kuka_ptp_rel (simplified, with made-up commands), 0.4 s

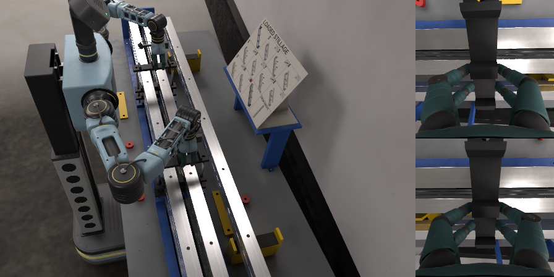R joints 97 84 -94 134 93 -91 -41, 345 -292 278, 0 0 -100, -2 100 0, 33, tips 19 -24 130, 19 26 130, -19 26 130, -19 -24 130. L joints 76 89 -72 135 92 -92 -44, 335 309 278, 0 0 -100, 0 100 0, 33, tips 19 23 130, 19 -26 130, -19 -25 130, -19 25 130. Torso joints 736. Base. Camera 151 -1060 1265, 22 64 -74, 97 -25 8

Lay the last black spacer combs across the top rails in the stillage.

R: PTP_REL {A1 -1.22, A2 0.10, A3 -0.76, A4 0.01, A5 -1.47, A6 1.33, A7 -0.11}
R: GRIP(18.3)
L: PTP_REL {A1 -1.08, A2 -0.09, A3 -0.79, A4 0.04, A5 -1.36, A6 1.30, A7 -0.71}
L: GRIP(18.5)
